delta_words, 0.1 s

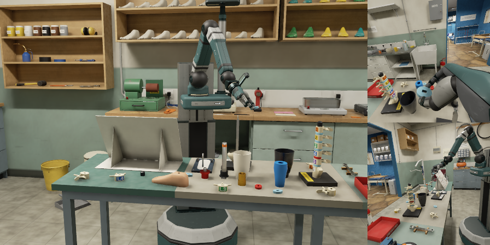R 339 232 1684, 67 68 -29, -40 0 -92, 15, tips 15 25 124, 15 66 125, 6 43 69. Base. Camera 546, 0 18 98, 100 0 0

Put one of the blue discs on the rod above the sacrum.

R left 56 down 5 away 7 tipaway 1 cw 4 tipleft 3 close 14t500504499i501496499m500500500 B500500500
